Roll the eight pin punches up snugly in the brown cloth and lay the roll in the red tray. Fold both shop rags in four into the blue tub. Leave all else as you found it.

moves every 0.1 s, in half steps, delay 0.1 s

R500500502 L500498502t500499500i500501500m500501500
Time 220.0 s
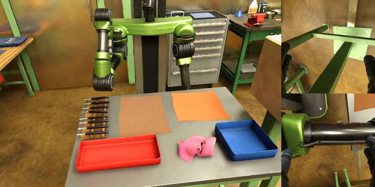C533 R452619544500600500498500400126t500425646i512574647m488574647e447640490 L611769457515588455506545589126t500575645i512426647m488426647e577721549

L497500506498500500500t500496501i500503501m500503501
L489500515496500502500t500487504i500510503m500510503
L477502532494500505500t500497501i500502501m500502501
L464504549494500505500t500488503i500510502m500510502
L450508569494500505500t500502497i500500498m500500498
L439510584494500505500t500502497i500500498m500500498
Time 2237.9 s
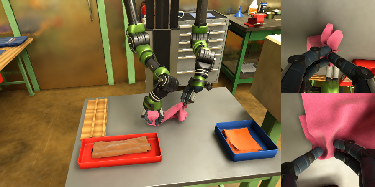C533 R511678449502600500600498497020t500481644i512518646m488519646e496599526 L551654457456590496507500400000t500508645i512496647m488496646e587612562

Rt500502499i500497499m500496499
Rt500508498i500493499m500492498
Rt500513495i500489497m500489496
Rt500510496m500491497
Rt500504499i500496499m500496499
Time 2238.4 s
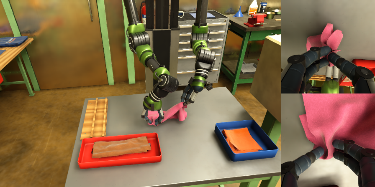C533 R511678449502600500600498497010t500487643i512514645m488514645e496599526 L551655457456590496507500400000t500508645i512496647m488496646e587612562

Rt500498502i500500501m500500501
Rt500496503i500502502m500502502
hold
Rt500497502
hold
Rt500498501i500501501
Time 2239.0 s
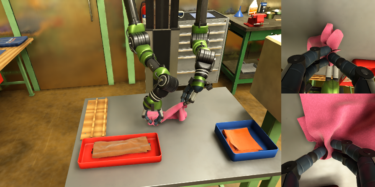C533 R511678449502600500600498497009t500487644i512513646m488513646e496599526 L551654457456590496507500400000t500508645i512496647m488496646e587612562

Rt500498501m500501501
R500502502500500498500i500501501
R498502502500500496500t500497501i500503501m500502501
R498502502499500494500
R498500502499500494500
R498500502499500494500t500502501i500496500m500495500
R498500502499500494500
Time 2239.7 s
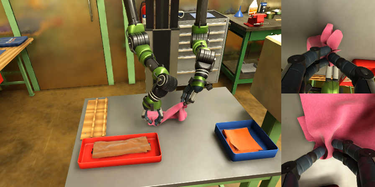C533 R511678449504600500600496497011t500486644i512514646m488515647e495600526 L551654457456590496507500400000t500508645i512496647m488496646e587612562

Rt500502501m500495500
Rt500503501i500496500m500495500
Rt500504501i500496501m500494500
Rt500504500i500495500m500494499
Rt500506500i500494500m500493499
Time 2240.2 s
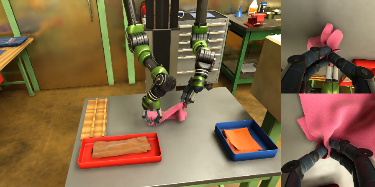C533 R511677449506600499600494497003t500489646i512510648m488509648e495600527 L551654457456590496507500400000t500508645i512496647m488496646e587612562

Rt500501499i500493499m500492499
Ri500492499m500497499
Rt500511495i500490495m500490495
Rt500521491i500485492m500485492
Rt500527486i500481489m500480489
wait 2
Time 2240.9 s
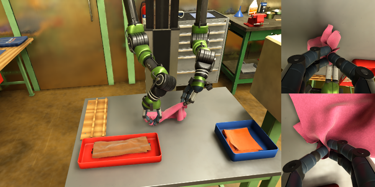C533 R511677449506600499600494497000t500491645i512506647m488506647e495600527 L551655457456590496507500400000t500508645i512496647m488496646e587612562

hold
hold
hold
R498502504
R498498504500498500500
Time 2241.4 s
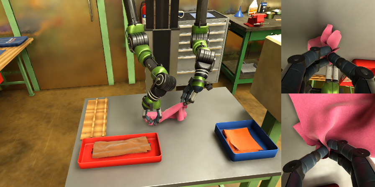C533 R511677449507600499600493497000t500492645i512506647m488506647e495600527 L551655457456590496507500400000t500508645i512496647m488496646e587612562

R498492504
R498486504500496500500
R498480504500496500500 L500496502
R498476504m500481490
R498472502500496500500
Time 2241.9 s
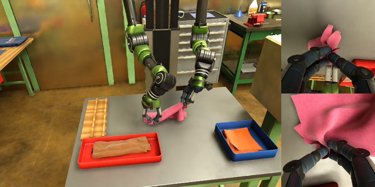C533 R511675449507600500600493499000t500492645i512506647m488506647e494601528 L551654457456590496507500400000t500508645i512496647m488496646e587612562

R498472502t500523487 L500496502
R498472504500494498500 L498496502500500498500
R499472506498492498500 L498494502
R497470506498488498500 L498492502502500496500
R497468508498488498500 L500492502
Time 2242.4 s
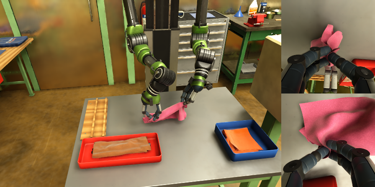C533 R511670450507600500600493503000t500493645i512505646m488506647e493602530 L551654457457590497507500400000t500508645i512496647m488496646e587612562

R497466508498486498500 L500490502500500496500
R497464508498488496500 L500490502500500496500
R497464508496488496500 L500490502500500496500
R495462508496488496500 L500488502502500496500
R495462510496486498500 L500488502502500496500
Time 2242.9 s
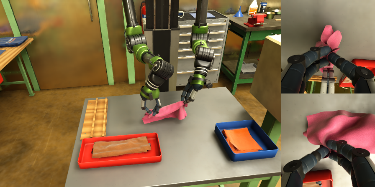C533 R510663451509600498599491512000t500493645i512505646m488506647e492604534 L552652457459591497507500400000t500508645i512496647m488496646e587612561

R495462510498486498500 L498486502500500496500
R495464510498488498500 L498488502500500496500
R497464508498488498500 L498486502499500494500
R497464508496486498500 L500486502
R497462508494484499500 L500484502499500494500
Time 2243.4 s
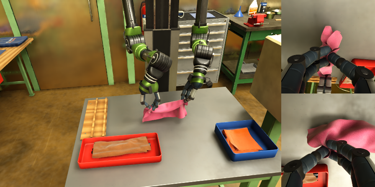C533 R510656452511599497597490521000t500493645i512505646m488506647e490606538 L552650457462593497507500400000t500508645i512496647m488496646e587612560

R495462508494484497500 L500482502501500494500
R495460510494484497500 L500480502501500494500
R495460510494484497500 L500476502499500494500
R495458508494484497500 L498476502499500494500
R495460508492482499500 L498476502499500494500
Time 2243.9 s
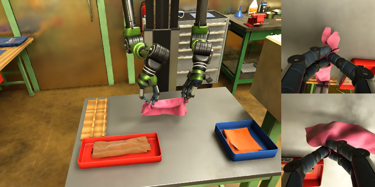C533 R509648454513599494594489532000t500493645i512505646m488506647e488607542 L552646457466594497507500400000t500508645i512496647m488496646e586612559

R495462508492482499500 L498478502501500494500
R497466508492482499500 L500480502501500494500
R499470508494484497500 L500482502501500494500
R499478506494484497500 L500486504499500492500
R499484506494484497500 L500488502499500494500
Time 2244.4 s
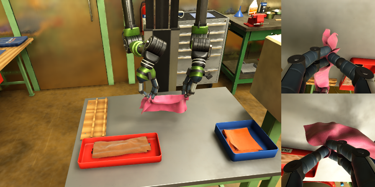C533 R508641455516598491590490543000t500493645i512505646m488506647e487609545 L552642457470595498507500400000t500508645i512496647m488496646e586612557

hold
hold
L498498502
hold
hold
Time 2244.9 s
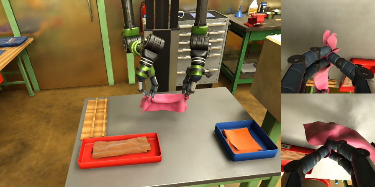C533 R508640455517598490587490549000t500493645i512505646m488506647e486609547 L552641457472596498507500400000t500508645i512496647m488496646e585612557

hold
hold
hold
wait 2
R501500508500502502500 L501500508500500498500
R499500516 L501500516
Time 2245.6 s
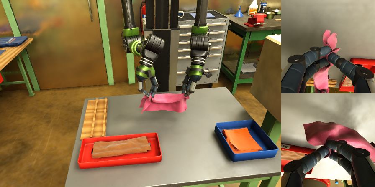C533 R508640455517598490587490549000t500493645i512505646m488506647e486609547 L552642457472596498507500400000t500508645i512496647m488496646e585612557

R500502528502504504500 L503502530502502498500
R502504542502506504500 L504504542
R501506554502508504500 L505508556502504498500
R502508564502508504500 L506510566
R502510572504506504500 L506512572
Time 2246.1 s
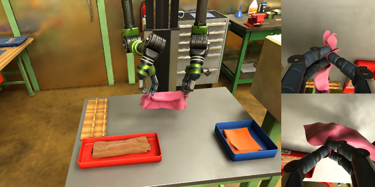C533 R508641462515598490589491545000t500493645i512505646m488506647e485610551 L552643464473596499506501400000t500508645i512496647m488496646e586612561

R503512576504506504500 L507512576502502498500
R503514576504506504500 L507514576
R502516572504506504500i500482491 L506514574502502498500
R502516564502506504500 L504516566502502498500
R501516558502508504500 L503516560502504498500
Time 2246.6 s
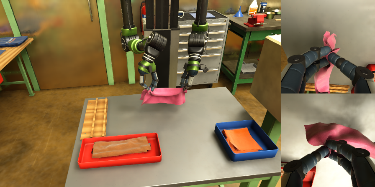C533 R509644476512599492591492541000t500493645i512505646m488506647e482612561 L554645478475597500505501400000t500508645i512496647m488496646e590612575

R503516552504508504500 L503518552502502496500
R502518546504510504500 L502518546
R501520540506512503500 L502520542500500496500
R501522536506512503500 L501522536500500496500
R501524530506514503500 L499522530500500496500
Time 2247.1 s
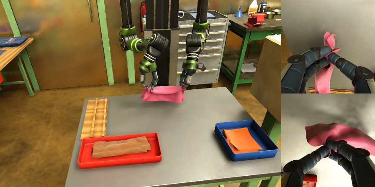C533 R509647485509599494593494535000t500493645i512505646m488506647e479612567 L554649488477597501504502400000t500508644i512496647m488496646e594611584

R500524524504512504500 L500522522500500496500
R501522512504512504500 L499520512
R500518502502510504500 L500520502500500496500
R499518492502510502500 L499518494
R499518486502510502500 L499518486500500496500
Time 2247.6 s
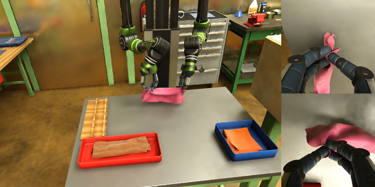C533 R509652488506600496596495527000t500493645i512505646m488506647e479612568 L554654491480598501504502400000t500508644i512496647m488496646e596610588

R498518482502510502500 L498516482
R500516478502510502500 L498516478500500496500
R500514476500510502500 L498516476
R500512476500510502500 L498514476500500496500
R498512478500508502500 L498512476
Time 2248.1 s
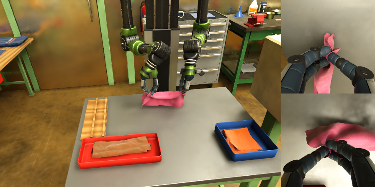C533 R509656484504600497598496520000t500493645i512505646m488506647e481612564 L554657486482598501504502400000t500508644i512496647m488496646e594611584

R498510476 L500510478
R498510476502506500500 L500510476
R500508476 L500508476500500498500
R500508474502506500500 L498508474
R498508474 L498508474
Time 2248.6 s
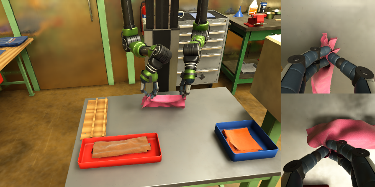C533 R509658479504600498599496516000t500493645i512505646m488506647e484612559 L554660481483599501504502400000t500508644i512496647m488496646e593612580

R498508472502506502500 L498508474
R498508474 L500508474
R500508474502506500500 L500508474500500498500
R500508474502504500500 L500508472
R500510474502506500500 L498510474
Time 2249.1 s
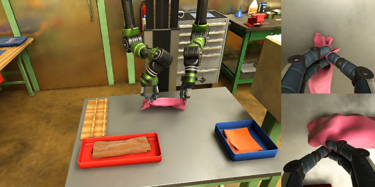C533 R509660473503600500599497512000t500493645i512505646m488506647e486611554 L554661476484599501504502400000t500508644i512496647m488496646e591612575

R498512474 L498512474498500498500
R498514474500506500500 L498514474
R498514474 L498516476500500496500
R500514476500506500500 L500516476
R500516476 L500516476
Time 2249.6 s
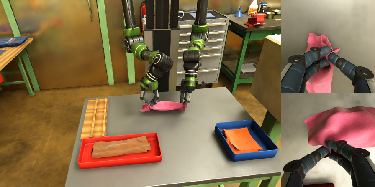C533 R508663468503600500600497509000t500493645i512505646m488506647e488609548 L553664470485599501504502400000t500508644i512496647m488496646e589612570

R500516474500506500500 L500518476500500498500
R498518474 L498516474
R498518476498506500500 L498518474500500496500
R498518476 L498516474
R500518476498506500500 L498516474
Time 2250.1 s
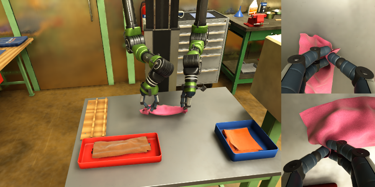C533 R508666462503600500600497505000t500493645i512505646m488506647e489608543 L553668465487599502504502400000t500508644i512496647m488496646e587612565

R500518474 L498516474498500498500
R500520472500506500500 L500516474498500496500
R498522472 L500516472
R498520472500504500500 L500516474500500496500
R498520474500504500500 L498514472
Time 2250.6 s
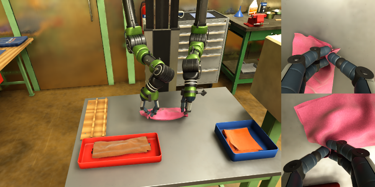C533 R508671457503600500600497502000t500493645i512505646m488506647e491605537 L553672459489599501504501400000t500508644i512496647m488496646e585612559

R500518476500506500500 L498514476500500496500
R500518478 L498512478
R500514480 L498512480500500496500
R498512482498502500500 L498512482500500496500
R498510482498502500500 L498512482500500496500
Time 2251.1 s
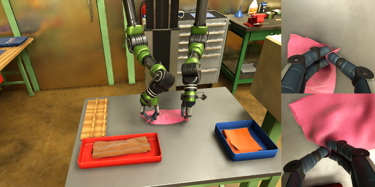C533 R508674452503600501600497499000t500493645i512505646m488506647e493603531 L553675454491600501504502400000t500508644i512496647m488496646e584611554

R499510484 L499510484500500496500
R499508488500502500500 L499508488500500496500
R499506492 L499506490500500496500
R500502496500502500500
R500502500500502500500
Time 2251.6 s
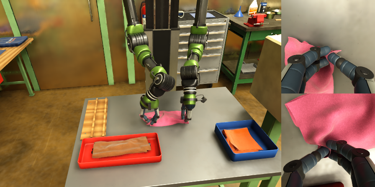C533 R508676449503600500600497498000t500493645i512505646m488506647e494601527 L553676451494600501504502400000t500508644i512496647m488496646e582611550

hold
hold
hold
R498500500t500520488i500485492m500483491 L500502502502500496500t500481490i500516492m500516492
R498502500t500509495i500495497m500493496 L500504502503500494500t500491495i500506496m500506496
R498504500t500496499i500506499m500505499 L498506502503500492500t500504500i500494499m500494499
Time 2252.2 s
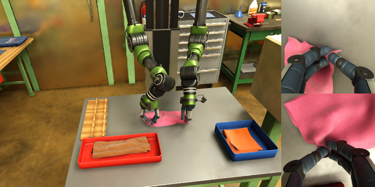C533 R508677449503600500600497497000t500493645i512505646m488506647e494600527 L553676451495600502504502400000t500508644i512495647m488496647e582610549

R500506502t500496501i500506501m500505500 L498508502503500492500t500504501i500494500m500494500
R500504502t500488501i500513501m500512500 Lt500511502i500488500m500488501
R498502502t500492501i500507501m500508501 L500502500t500509502m500492501
R496500502t500489500i500508500m500509500 L500502500500500498500t500512501i500487500m500490500
R494500503i500504500m500504500 L500502498t500510501i500495500m500496500
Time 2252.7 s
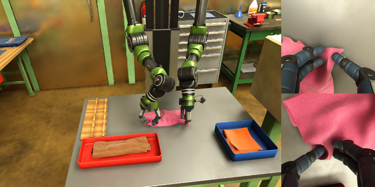C533 R508677448503600500600497497015t500483645i512516647m488516646e494600527 L553677450499600503504503400015t500516645i512484646m488484647e581610548

R492500503t500490500i500506500m500505500 L500502496t500511500i500497500m500496500
R490500501t500491500i500505500m500505500 L499502494t500510500i500498500m500497500
R488500501500500502500t500492500i500505500m500505500 L501502494498500500500m500497500
R488500503t500492500i500506500m500506500 L501502494t500507500i500497500m500496500
R488500503t500494501m500504500 L501502494t500505501
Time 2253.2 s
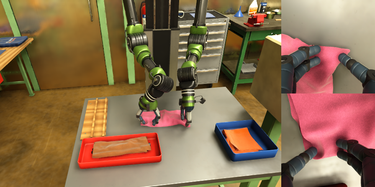C533 R506677448503600500600497497035t500471645i512523646m488524646e494600527 L553677449500600502504502400032t500528645i512478646m488479646e581610547

R488500503t500494500i500506500m500505500 L501502494t500506500i500500501m500501500
R488500503t500496500 L501502494t500502500i500500501m500501500
R488500501t500495500i500505500m500505500 L501502494t500499500i500495500m500495500
R490500501t500496501 L499502494t500497501i500493500
R490500501500500502500t500494501i500505500m500505500 L499502494t500499501i500491500m500493500
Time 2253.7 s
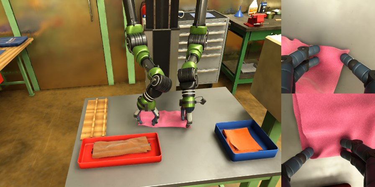C533 R504678449502600500600498497048t500465645i512530646m488530646e493601527 L553678448500600502504502400036t500529645i512476646m488476646e580610545

L500500498498500500500i500492500m500494500
R494500503t500495500i500504500m500504500 L502500500t500504501i500492500
R496494502 L502496502t500505501i500493501
R496488502t500495500i500503500m500503500 L502488500t500507501i500494501m500498500
R498478502t500497500 L500480500t500507501
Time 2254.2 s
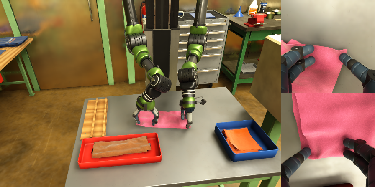C533 R503677449501600500600499497058t500460645i512535646m488535646e492601527 L553677447500600501504501400045t500530646i512466646m488469646e580609545

R498472502498498500500t500502500i500502500 L500472502t500504500i500499500m500498500
R498466504496488500500t500504500 L501472506500498504500t500500499i500502499
R495464506494478499500 L503470510499498508500t500500499i500503500
R491462511492470499500t500503500i500497500m500498500 L505472516499496512500m500499500
R485460515492466499500t500501500i500500501m500501500 L508472519497496514500i500501500m500498500
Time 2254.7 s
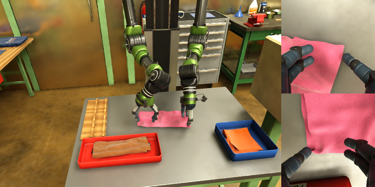C533 R502672449502600498600498504058t500461645i512537646m488536646e491603531 L553672447497600501505501400051t500534645i512466647m488468646e581610546

R480458520492464499500m500501500 L512472525497496514500
R478456520492462499500i500501500m500501500 L513472529497496514500t500501500i500499500
R476456520492464499500 L513474533499496514500
R476458520492464499500 L513476533499496514500t500501500i500498500m500499500
R478462520490464499500 L513478531499496514500t500501500
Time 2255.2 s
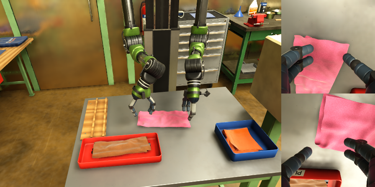C533 R498663452504600493596498529057t500462645i512536647m488536646e487608542 L555667452488599499507500400052t500535645i512466647m488466646e584611553

R479466518490464499500t500501500i500499500m500499500 L510480527497496516500t500502500i500498500m500498500
R483474516490464499500 L510486523497494516500i500499500
R487482511492466499500 L508490517497496514500t500501500
R493490509494474499500 L505494510499496510500
hold
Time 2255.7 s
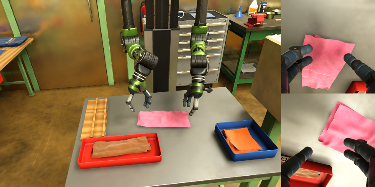C533 R495658455507599489586500551056t500463645i512536647m488536646e483611552 L557664457477597497510500401056t500537645i512464647m488464646e586612560

hold
hold
hold
hold
R489496507494496497500t500498500i500502500m500502500 L496498504500488498500
R477492512489494493500t500497500i500504500m500504500 L492498503502476496500
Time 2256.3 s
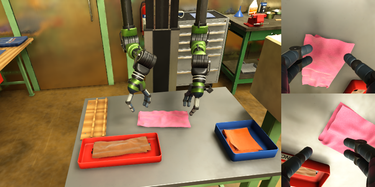C533 R495658455508599488584500555056t500463645i512536647m488536646e482611554 L557664457476597497511500401056t500537645i512464647m488464646e587612561

R458486520483492491500t500497500 L486498503503466494500
R442480527481490490500t500496500i500504500m500504500 L480498502503464494500
R429476532479490490500 L472498502503462494500
R423476535479490490500t500496500i500504500m500504500 L468498501503462494500
R425480535479490490500 L464498501503460494500
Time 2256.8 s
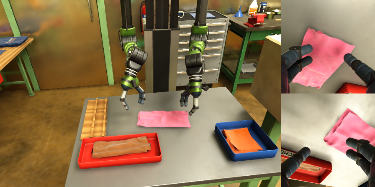C533 R487655458514597479580501559065t500458645i512540647m488540646e478612565 L554664457480598495531501405056t500537645i512464647m488464646e586612560

R431482532481490490500t500496500i500504500m500504500 L462498501503460494500
R442486529483492489500 L460500501503462494500
R450490528485492491500t500496500i500504500m500504500 L458498500503462494500
R458494526487492491500 L460500501505462494500
R460496526487492491500t500497500i500504500m500504500 L462498501505462494500
